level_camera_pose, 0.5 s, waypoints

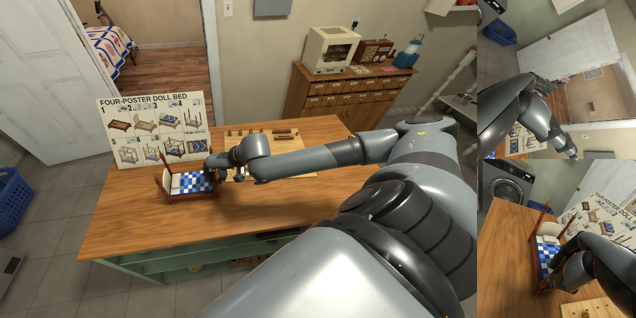R -85 534 355, -17 98 -9, -90 -11 42, 10, tips 17 33 123, 24 58 124, 6 62 125, -14 43 57. L -335 30 160, 25 -13 96, 88 -38 -28, 96, tips 17 13 122, 29 -106 123, 6 -107 125, -18 -107 121. Base. Head -33 50. Camera 660, 0 76 65, 100 0 0
R479634339483598491410489542010t500500500i500500500m500500500r500500500 L416507290525487596588462472096t500500500i500500500m500500500r500500500 B500500500 E500500

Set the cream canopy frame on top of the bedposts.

R488626355486599496420491560034t500489500i501514500m500510500r500498509 E501500
